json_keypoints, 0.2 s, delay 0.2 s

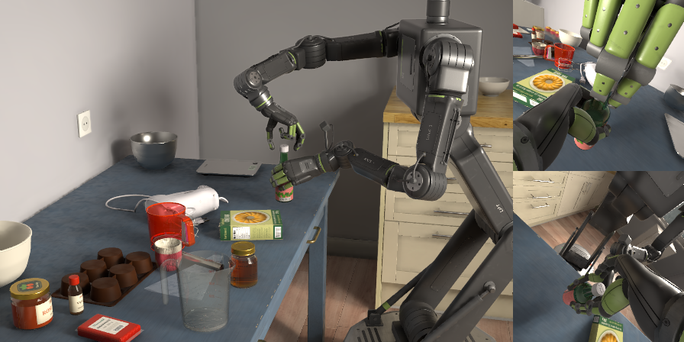R 455 -17 199, -1 0 -100, -100 8 1, 55, tips 15 12 124, 24 82 125, 7 82 125, -10 40 66, -22 40 59. L 470 -26 103, 52 -66 -54, -81 -58 -7, 29, tips 19 -19 124, 22 -60 124, 2 -67 125, -13 -70 121, -29 -64 109. Camera 588 2037 753, -2 -96 -29, -100 3 -1
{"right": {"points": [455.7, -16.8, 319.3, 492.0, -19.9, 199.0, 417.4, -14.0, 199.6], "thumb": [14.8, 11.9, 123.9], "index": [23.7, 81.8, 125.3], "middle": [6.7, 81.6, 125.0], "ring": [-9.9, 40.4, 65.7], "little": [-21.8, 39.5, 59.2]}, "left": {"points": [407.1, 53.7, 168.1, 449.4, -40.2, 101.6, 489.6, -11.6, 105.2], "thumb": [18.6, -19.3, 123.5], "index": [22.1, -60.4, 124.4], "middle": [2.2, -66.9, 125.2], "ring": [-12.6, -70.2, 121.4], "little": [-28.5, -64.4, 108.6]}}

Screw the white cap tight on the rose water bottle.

{"right": {"points": [455.5, -17.0, 319.4, 491.8, -20.0, 199.1, 417.3, -14.2, 199.7], "thumb": [14.8, 11.5, 124.0], "index": [23.7, 81.6, 125.1], "middle": [6.7, 80.9, 125.0], "ring": [-9.9, 40.4, 65.6], "little": [-21.7, 39.5, 59.3]}, "left": {"points": [406.9, 53.8, 169.5, 454.9, -35.7, 103.3, 483.3, -15.5, 105.8], "thumb": [20.7, -63.1, 107.5], "index": [20.3, -42.0, 117.6], "middle": [2.9, -56.7, 121.3], "ring": [-12.6, -66.1, 120.4], "little": [-26.6, -61.6, 108.5]}}
